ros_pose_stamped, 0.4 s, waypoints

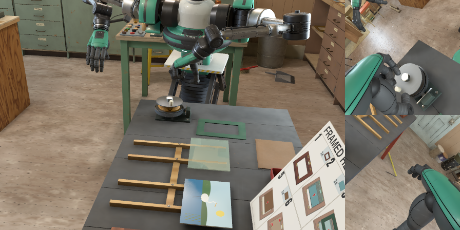R 414 -283 164, 0 0 -100, 97 26 1, 96, tips 15 -31 111, 21 125 111, 4 126 113, -13 126 109, -29 121 88. L 434 53 141, -1 1 -100, 10 100 1, 25, tips 16 -19 107, 16 -75 107, 6 -44 74, -10 -40 66, -21 -39 59. Base. Camera 1649 353 644, -86 -24 -45, -28 96 3
right_pose: {position: {x: 0.4142, y: -0.2835, z: 0.1643}, orientation: {x: 0.608, y: 0.794, z: 0.003, w: 0.000}}
right_gripper: {position: 0.0960}
right_thumb: {thumb_x: 0.0150, thumb_y: -0.0314, thumb_z: 0.1111}
right_index: {index_x: 0.0207, index_y: 0.1248, index_z: 0.1115}
right_middle: {middle_x: 0.0039, middle_y: 0.1256, middle_z: 0.1126}
right_ring: {ring_x: -0.0127, ring_y: 0.1262, ring_z: 0.1089}
right_little: {little_x: -0.0294, little_y: 0.1212, little_z: 0.0880}
left_pose: {position: {x: 0.4341, y: 0.0528, z: 0.1414}, orientation: {x: -0.048, y: -0.999, z: -0.003, w: 0.004}}
left_gripper: {position: 0.0253}
left_thumb: {thumb_x: 0.0164, thumb_y: -0.0189, thumb_z: 0.1066}
left_index: {index_x: 0.0163, index_y: -0.0747, index_z: 0.1075}
left_middle: {middle_x: 0.0064, middle_y: -0.0438, middle_z: 0.0744}
left_ring: {ring_x: -0.0100, ring_y: -0.0404, ring_z: 0.0659}
left_little: {little_x: -0.0212, little_y: -0.0393, little_z: 0.0593}
base: {forward: 0.0000, left: 0.0000, turn_left: 0.000}

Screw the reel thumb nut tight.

right_pose: {position: {x: 0.4141, y: -0.2839, z: 0.1644}, orientation: {x: 0.608, y: 0.794, z: 0.003, w: 0.001}}
right_thumb: {thumb_x: 0.0144, thumb_y: -0.0307, thumb_z: 0.1119}
right_middle: {middle_x: 0.0039, middle_y: 0.1254, middle_z: 0.1127}
right_ring: {ring_x: -0.0127, ring_y: 0.1265, ring_z: 0.1088}
right_little: {little_x: -0.0296, little_y: 0.1217, little_z: 0.0874}
left_pose: {position: {x: 0.4144, y: 0.1157, z: 0.1666}, orientation: {x: 0.287, y: -0.958, z: -0.003, w: 0.007}}
left_gripper: {position: 0.0255}
left_thumb: {thumb_x: 0.0165, thumb_y: -0.0189, thumb_z: 0.1065}
left_index: {index_x: 0.0160, index_y: -0.0747, index_z: 0.1074}
left_middle: {middle_x: 0.0057, middle_y: -0.0438, middle_z: 0.0742}
left_ring: {ring_x: -0.0100, ring_y: -0.0404, ring_z: 0.0661}
left_little: {little_x: -0.0210, little_y: -0.0394, little_z: 0.0589}
base: {forward: 0.0000, left: -0.0001, turn_left: 0.000}
